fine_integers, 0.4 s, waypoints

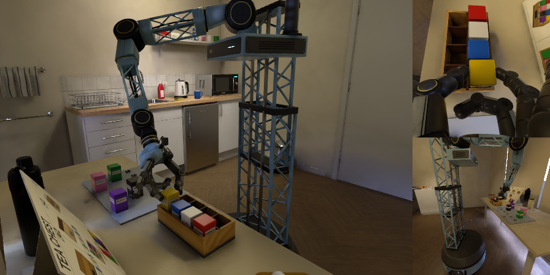R 496 333 109, -14 70 -70, 97 26 6, 43, tips 0 -32 176, 30 115 165, 0 34 180, -30 -26 119. Base. Camera 648 1060 481, -35 -90 -25, -93 37 -2
49552,33334,10940,-14763,-19659,-6850,4268,0,-3242,17615,3034,11537,16452,0,3356,17993,-3034,-2553,11895,0,0,0

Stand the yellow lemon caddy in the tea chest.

49141,33492,8718,-14989,-20117,-7033,2820,0,-2138,17326,3034,11602,16398,0,1882,17660,-3034,-2521,11907,25,-1,-2
